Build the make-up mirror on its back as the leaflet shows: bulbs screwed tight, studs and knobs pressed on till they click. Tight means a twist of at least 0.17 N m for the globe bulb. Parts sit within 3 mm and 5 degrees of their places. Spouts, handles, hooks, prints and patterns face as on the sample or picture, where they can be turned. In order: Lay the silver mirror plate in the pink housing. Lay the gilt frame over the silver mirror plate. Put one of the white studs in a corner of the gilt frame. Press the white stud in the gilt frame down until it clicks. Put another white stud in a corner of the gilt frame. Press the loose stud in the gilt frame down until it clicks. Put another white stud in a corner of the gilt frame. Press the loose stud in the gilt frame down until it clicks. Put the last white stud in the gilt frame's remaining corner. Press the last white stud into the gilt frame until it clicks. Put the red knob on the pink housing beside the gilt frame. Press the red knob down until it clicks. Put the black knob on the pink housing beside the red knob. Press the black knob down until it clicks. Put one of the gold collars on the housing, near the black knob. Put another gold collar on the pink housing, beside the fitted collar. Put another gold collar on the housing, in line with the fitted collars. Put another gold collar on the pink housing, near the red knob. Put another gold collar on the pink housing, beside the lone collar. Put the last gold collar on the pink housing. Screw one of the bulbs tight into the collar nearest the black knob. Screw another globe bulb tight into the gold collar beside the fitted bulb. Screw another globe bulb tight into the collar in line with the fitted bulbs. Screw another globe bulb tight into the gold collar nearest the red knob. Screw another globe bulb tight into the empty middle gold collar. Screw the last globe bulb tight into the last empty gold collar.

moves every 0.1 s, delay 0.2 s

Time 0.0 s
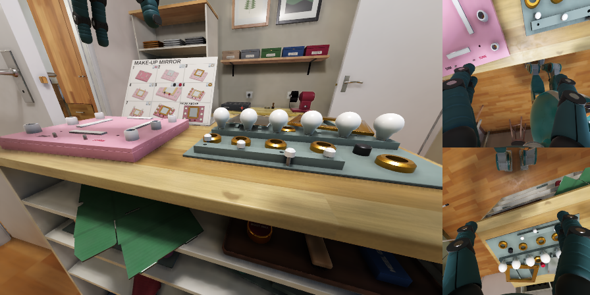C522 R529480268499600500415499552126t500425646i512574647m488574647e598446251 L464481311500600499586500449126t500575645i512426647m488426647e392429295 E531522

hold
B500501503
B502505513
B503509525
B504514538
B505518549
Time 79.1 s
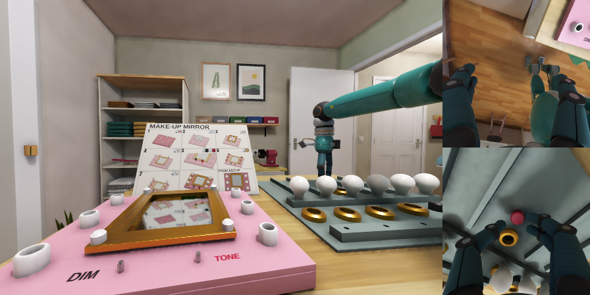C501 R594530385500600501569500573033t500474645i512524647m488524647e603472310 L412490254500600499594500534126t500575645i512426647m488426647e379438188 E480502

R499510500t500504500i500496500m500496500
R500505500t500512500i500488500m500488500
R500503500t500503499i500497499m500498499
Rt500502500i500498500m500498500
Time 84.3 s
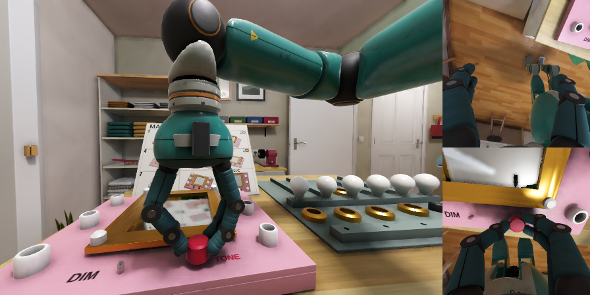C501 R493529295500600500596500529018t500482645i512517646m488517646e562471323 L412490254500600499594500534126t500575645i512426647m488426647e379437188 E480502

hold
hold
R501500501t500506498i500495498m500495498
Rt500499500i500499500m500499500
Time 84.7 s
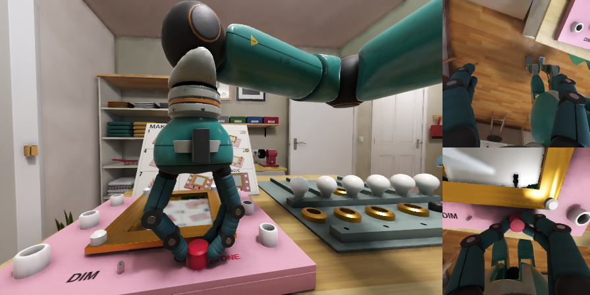C501 R493530295500600500596500529018t500482645i512517646m488517646e562472323 L412490254500600499594500534126t500575645i512426647m488426647e379437188 E480502

Rt500499500i500502500m500502500
R501499500t500498500i500503500m500503500
R500493500t500497500i500504500m500504500
R500487499t500501500i500501500m500501500
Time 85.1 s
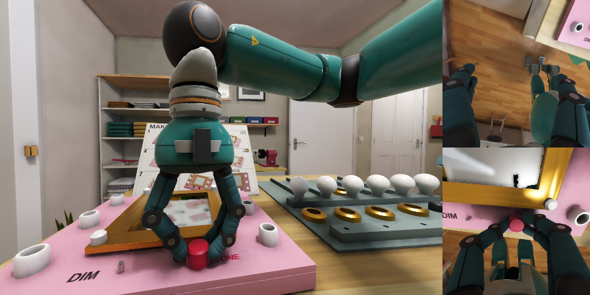C501 R493530295500600500596500529021t500480645i512517647m488518646e562472324 L412490254500600499594500534126t500575645i512426647m488426647e379437188 E480502

R499489499t500501500i500501500
R499495499t500504500i500496500m500496500
Rt500505500i500495500m500490500
R500499500t500505500m500495500
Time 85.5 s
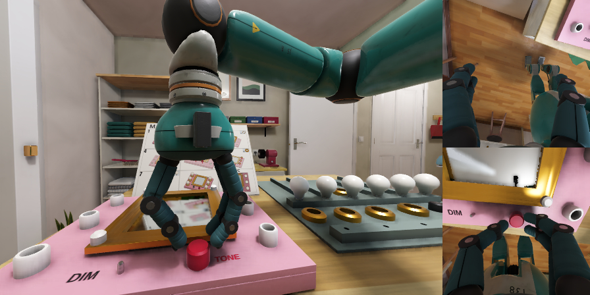C501 R493526295500600500596500529024t500479645i512520646m488521646e562469323 L412490254500600499594500534126t500575645i512426647m488426647e379437188 E480502

Rt500505500i500495500m500495500
Rt500505500i500495500m500496500
R500502500t500501500i500499500m500499500
R500504500t500508497i500494498m500494498
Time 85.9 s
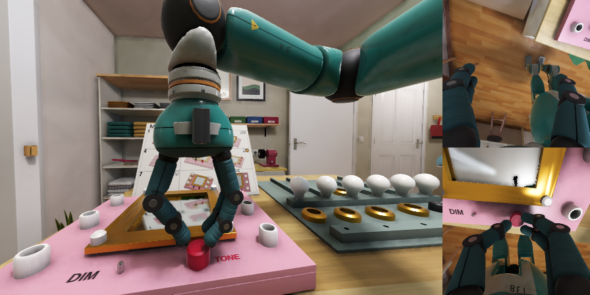C501 R493526295500600500596500529013t500485645i512515647m488514647e562469323 L412490254500600499594500534126t500575645i512426647m488426647e379437188 E480502

Rt500502500i500498500m500499500
Rt500506497i500495498m500495498
Rt500511495i500491496m500491496
Rt500498501i500501501m500501501
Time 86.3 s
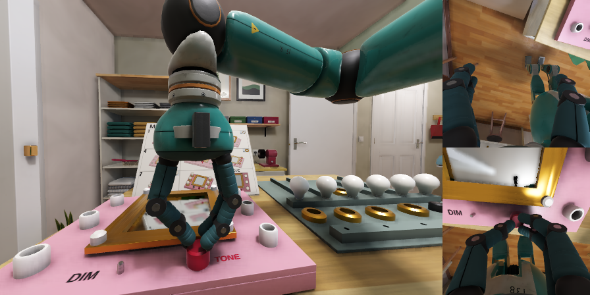C501 R493527295500600500596500529003t500490644i512510646m488510646e562470323 L412490254500600499594500534126t500575645i512426647m488426647e379437188 E480502

R500501500
R500506500
R500511500
R500515500m500502501
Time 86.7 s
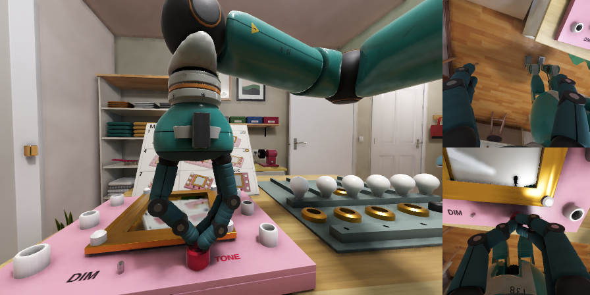C501 R493527295500600500596500529000t500492644i512509646m488508646e562470323 L412490254500600499594500534126t500575645i512426647m488426647e379437188 E480502

R499516499
Ri500503502m500503502
R499515500499500500500t500502499i500501501m500502501
Rt500504499i500499501m500499501
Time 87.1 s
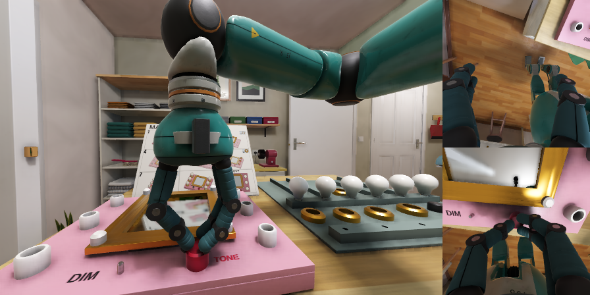C501 R493527295500600501596500528003t500489645i512509645m488508644e562469323 L411489254500600499594500534126t500575645i512426647m488426647e378436188 E480502

R500515500t500504499m500499501
hold
hold
R501493501
R504486502
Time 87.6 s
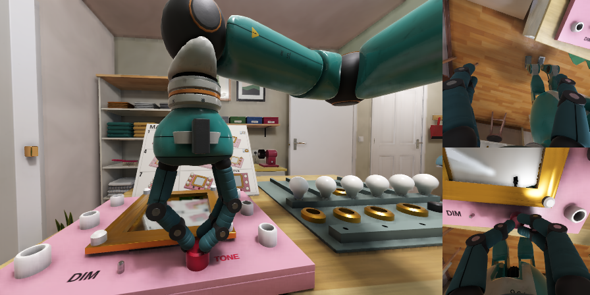C501 R488528297499600501596500529003t500490645i512510644m488509644e557471325 L407491255500600499594500534126t500575645i512426647m488426647e374438189 E480502

R515484507t500503499i500499500m500499500
R529486511t500491501i500507501m500507501
R541489517t500483502i500515501m500515502
R547492520500499500500t500483501i500515501m500515501
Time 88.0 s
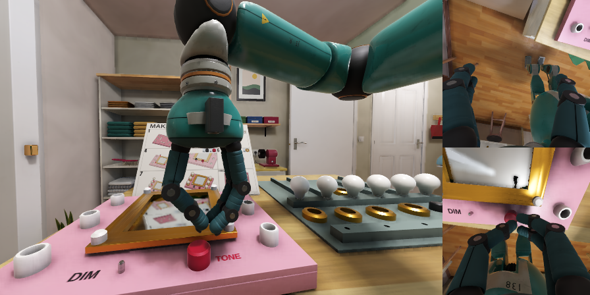C501 R498522297500600500596500529000t500493644i512508645m488508645e566468323 L412490254501600499594500534126t500575645i512426647m488426647e379438187 E480502

R550495521t500489501
R550496520m500505500e558488473
R551497519
R551499518500499499500
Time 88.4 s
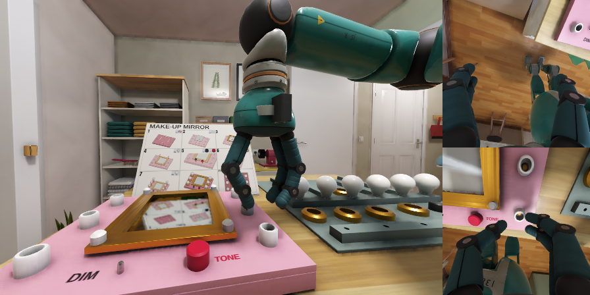C501 R518519306499600500596501529031t500475645i512523647m488523646e590465317 L412490254501600499594500534126t500575645i512426647m488426647e379438187 E480502

R551501518
R551500518
R551500517
R551500517500499500500
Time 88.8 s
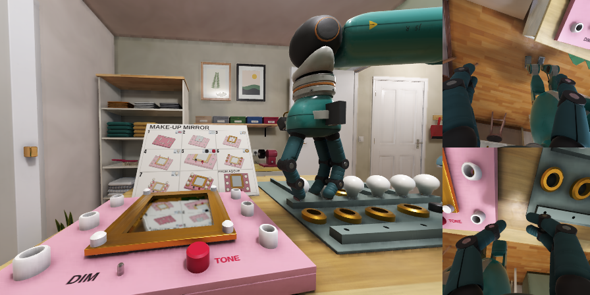C501 R538516315500600501595500531033t500475646i512524647m488524647e610457303 L410488255500600499594500535126t500575645i512426647m488426647e377435188 E480502

R552500517
R552500516
R552500516
R552500516500499500500e509490471
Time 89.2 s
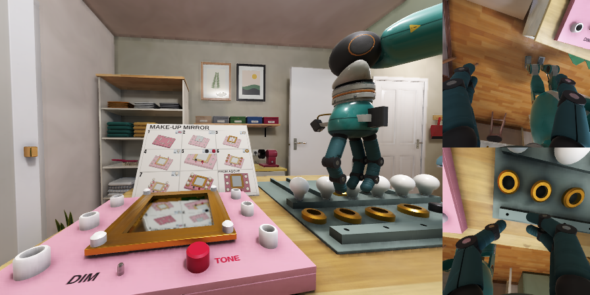C501 R561516323499600501595500531033t500475646i512524647m488524647e623450284 L410488255500600499594500535126t500575645i512426647m488426647e377435188 E480502

R552500516
R552500516
R552501515500499499500
R552502515
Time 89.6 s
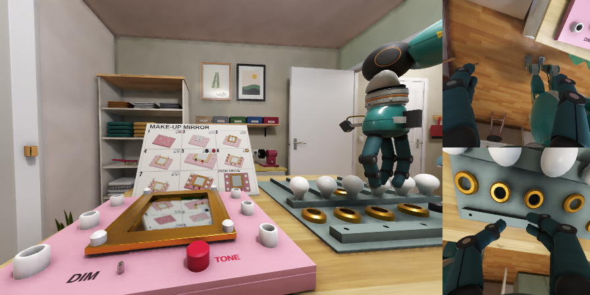C501 R587518328499600501595501532033t500475646i512524647m488524647e630448269 L412490254500600499594500534126t500575645i512426647m488426647e379437187 E480502

R552504515
R551506516
R551509516501499500500
R550512515
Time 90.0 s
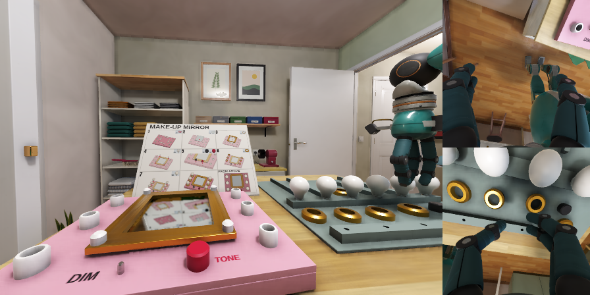C501 R610520335500600500595500532033t500475646i512524647m488524647e630446264 L412490254500600499594500534126t500575645i512426647m488426647e379438187 E480502

R544515513500499499500
R535518511
R524518508
R513515504
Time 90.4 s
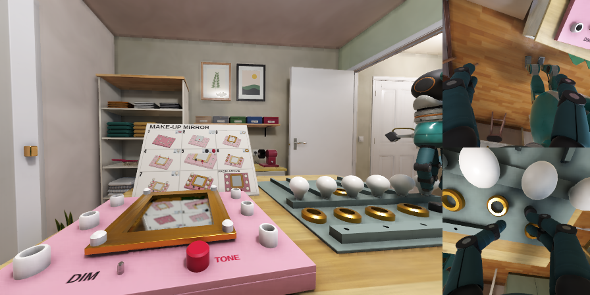C501 R630525341500600501594500534033t500475646i512524647m488524647e630448267 L412490254500600499594500534126t500575645i512426647m488426647e379437187 E480502

R505509501
hold
hold
hold
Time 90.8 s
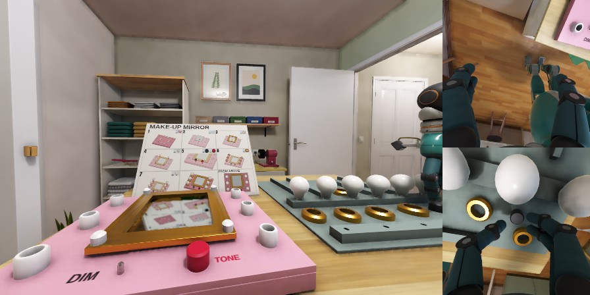C501 R636531342500600501594500534033t500475646i512524647m488524647e630450271 L412490254500600499594500534126t500575645i512426647m488426647e379437187 E480502

R500508500
R499515500501500500500
R499514501
R500509500t500505500i500496500m500496500
R500505500t500512500i500488500m500488500
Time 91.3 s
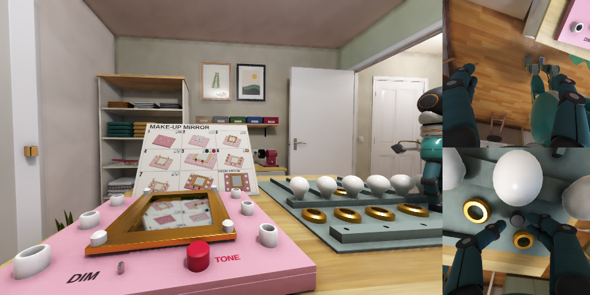C501 R636534342500600501594499534033t500475646i512524647m488524647e630450272 L412491254500600499594500534126t500575645i512426647m488426647e379437187 E480502

R500503500t500504498i500497499m500497499
Rt500503500i500498500m500498500
R500501500t500505498i500497499m500497499
Rt500510497i500493498m500493498
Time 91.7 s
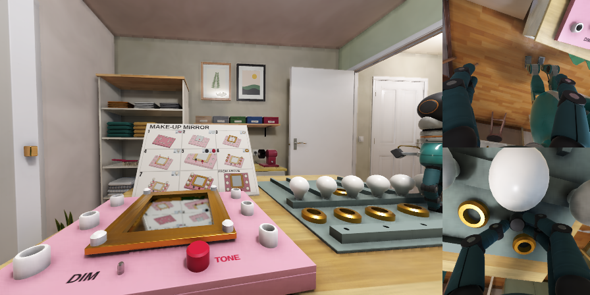C501 R636536343500600502594499534021t500481646i512518647m488518647e629451272 L412490254500600499594500534126t500575645i512426647m488426647e379437187 E480502

Rt500514495i500489497m500489497
R500499500
R500493500
R498485500
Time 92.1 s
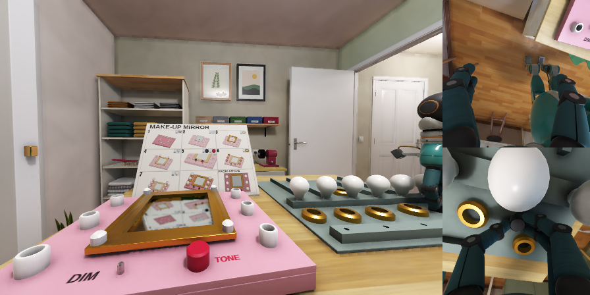C501 R636537343500600502594499534018t500483645i512518646m488518646e630451272 L412491254500600499594500534126t500575645i512426647m488426647e379437187 E480502

R491477498
R483473495e503496489
R471473492
R460476490
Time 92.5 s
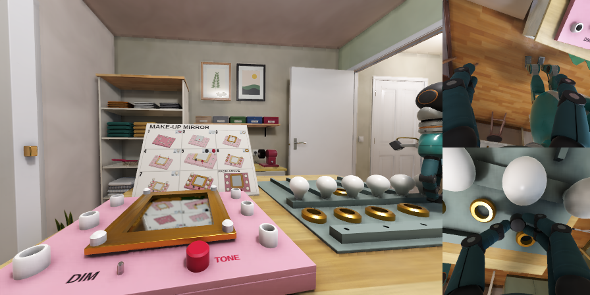C501 R633529342500600502594499534018t500483645i512518647m488518647e630449270 L412490254500600499594500534126t500575645i512426647m488426647e379437187 E480502

R455481488499500500500
R453485488
R451490487
R451493486
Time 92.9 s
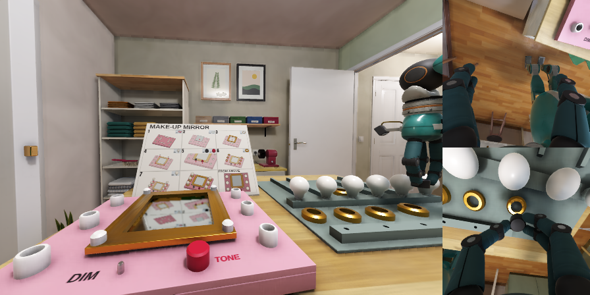C501 R615519337500600501594499534018t500483645i512518647m488518647e631447265 L412490254500600499594500534126t500575645i512426647m488426647e379437188 E480502

R451496486
R451498486
R451499486500501501500
R451500486
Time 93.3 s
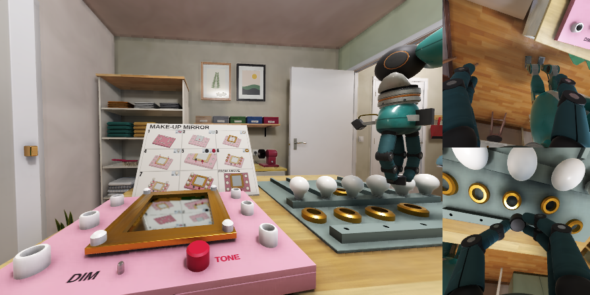C501 R594517331500600501594499534018t500483645i512518647m488518647e630446266 L412490254500600499594500534126t500575645i512426647m488426647e379437188 E480502

R451500486
R450500486499500500500
R451500485
R451500485
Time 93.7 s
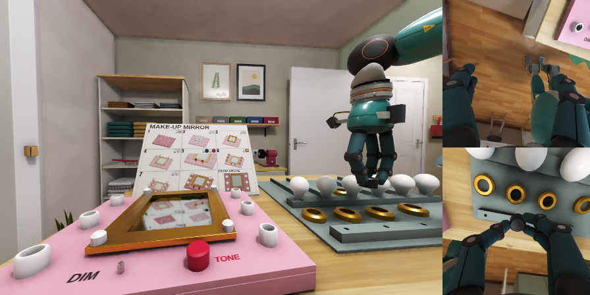C501 R572516325500600501594500533018t500483645i512518647m488518647e628449274 L412490254500600499594500534126t500575645i512426647m488426647e379437188 E480502

R451500485e480513537
R451500485500501501500
R451500485
R451501484
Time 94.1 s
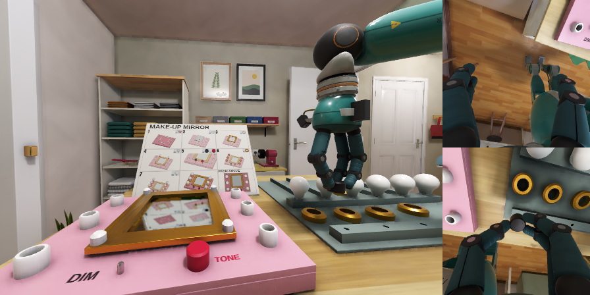C501 R550517318500600501594500533018t500483645i512518647m488518647e621456289 L412490254500600499594500534126t500575645i512426647m488426647e379437187 E480502

R452500484
R452500484e455507534
R451500484
R451500484
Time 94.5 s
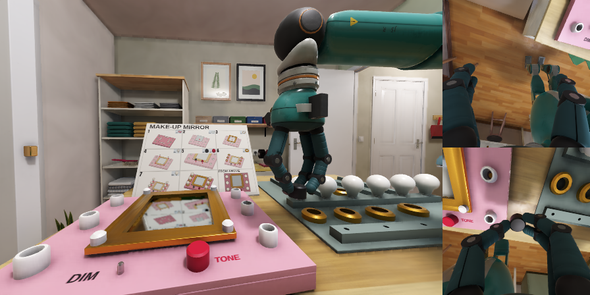C501 R529517311500600500595500532018t500483645i512518647m488518647e606462307 L412490254500600499594500534126t500575645i512426647m488426647e379437187 E480502

R452502483
R452502483
R452503483
R452504483e445502509
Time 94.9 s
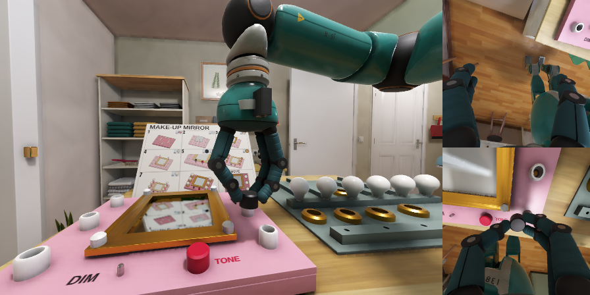C501 R505515305500600500594500533018t500483645i512518647m488518647e581462320 L410488254500600499594500535126t500575645i512426647m488426647e377434188 E480502

R452507483500501501500e445502504
R453509483e447504500
R458510485
R466514487
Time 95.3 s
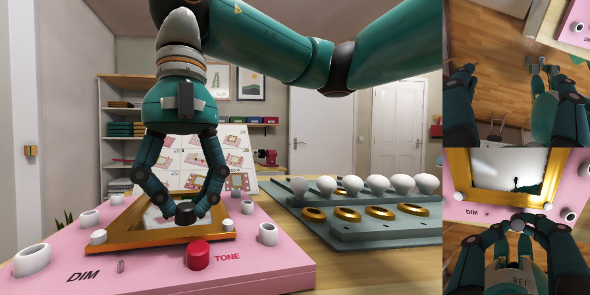C501 R486519296500600500595500531018t500483645i512518647m488518647e558466323 L412490254500600499594500534126t500575645i512426647m488426647e379437188 E480502

R477514491
R487513495
R495508498
hold
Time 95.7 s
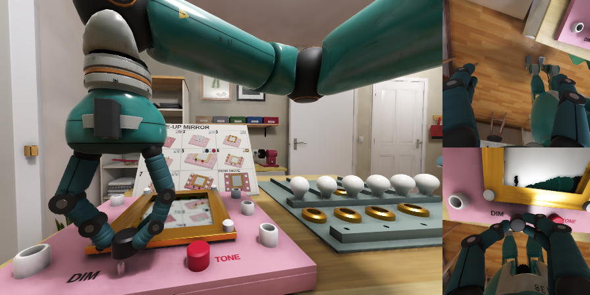C501 R473525292500600500595500531018t500483645i512518647m488518647e542469322 L412490254500600499594500534126t500575645i512426647m488426647e379437188 E480502

R500500500t500512496i500489496m500489496
hold
hold
R500500500500500499500
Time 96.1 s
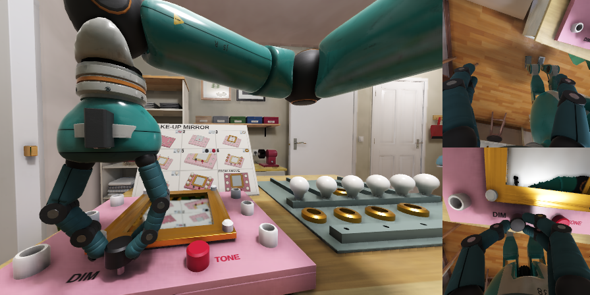C501 R472527291499600500595501531018t500483645i512517646m488518646e541471322 L412490254500600499594500534126t500575645i512426647m488426647e379437187 E480502

R500501501
R500503501500500499500
R500505500
R500505499
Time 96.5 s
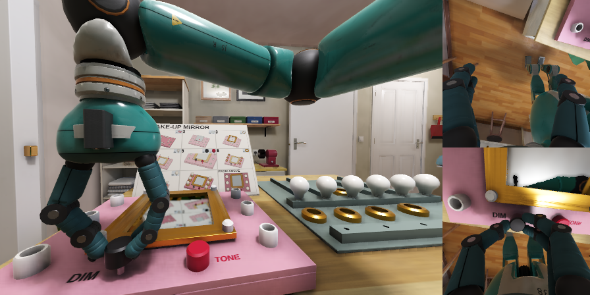C501 R472527292500600500595500531018t500482645i512517646m488517646e540471322 L412490254500600499594500534126t500575645i512426647m488426647e379437187 E480502

R500505500
R500505500
R500504500
hold
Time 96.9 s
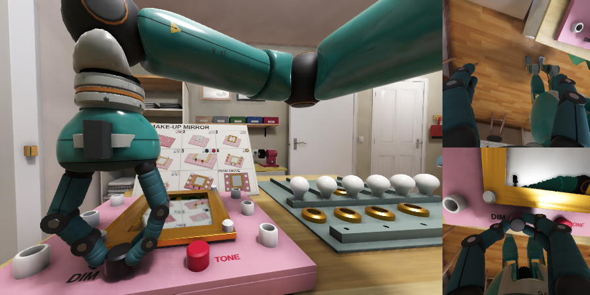C501 R472529291501600500595499531018t500482645i512517646m488517646e540472322 L412490254500600499594500534126t500575645i512426647m488426647e379437187 E480502

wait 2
R500500500t500506498i500495498m500495498
R501500500t500501500i500499500m500499500
Rt500499500i500502500m500502500
R500499500t500497500i500503500m500503500
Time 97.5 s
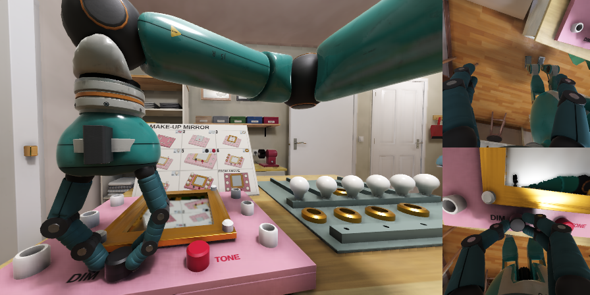C501 R472530291501600500595499531018t500482646i512517646m488518646e540472322 L412490254500600499594500534126t500575645i512426647m488426647e379437187 E480502

R500494500t500497500i500504500m500504500
R500488499500500501500t500501500i500499500m500499500
R500490499t500499500i500501500m500499500
R500496500t500505499i500496500m500496500
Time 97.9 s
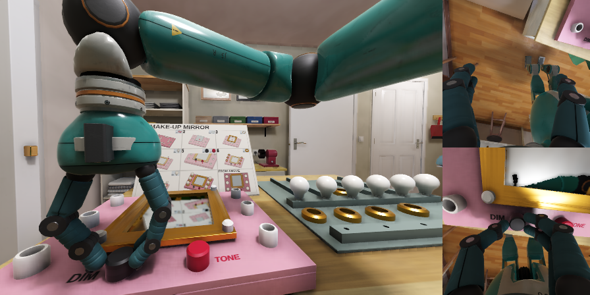C501 R472529291501600500595499531024t500479646i512520647m488520646e540472322 L412490254500600499594500534126t500575645i512426647m488426647e379437187 E480502

Rt500506499i500495500m500495500
R499499500t500506500
Rt500505500i500495500m500495500
Rt500504500i500495500m500495500
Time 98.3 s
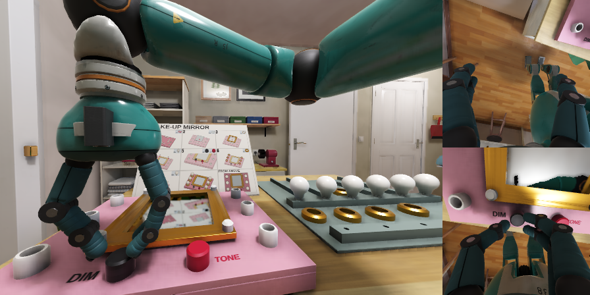C501 R472526291500600500595500531019t500482645i512518647m488518647e540471322 L412490254500600499594500534126t500575645i512426647m488426647e379437187 E480502

R500502500t500501500i500499500m500499500
R500504500t500507497i500494498m500495498
Rt500501500i500498500m500498500
Rt500506497i500495498m500495498
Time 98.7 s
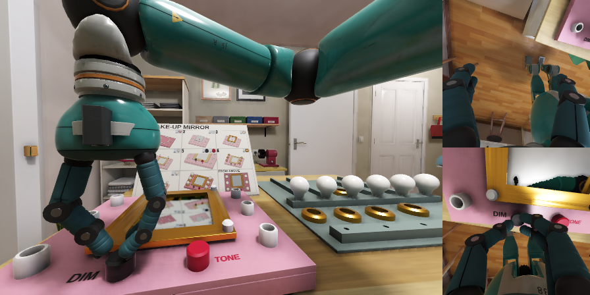C501 R472526291500600500595500531009t500487645i512513647m488513647e540471322 L412490254500600499594500534126t500575645i512426647m488426647e379437187 E480502

Rt500511496i500491497m500491497
Rt500514493i500489495m500489495
R500501500t500508497i500493498m500493498
R500506500t500491504i500505503m500505503
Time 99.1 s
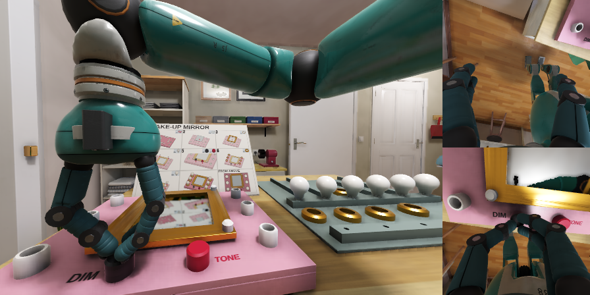C501 R472527291500600500595500531000t500494643i512507645m488508645e540471322 L412490254500600499594500534126t500575645i512426647m488426647e379437187 E480502

R500510500
R500514500i500506503m500506503
R501517500t500492503i500507503m500507503
R500517500t500491504i500508503m500508503
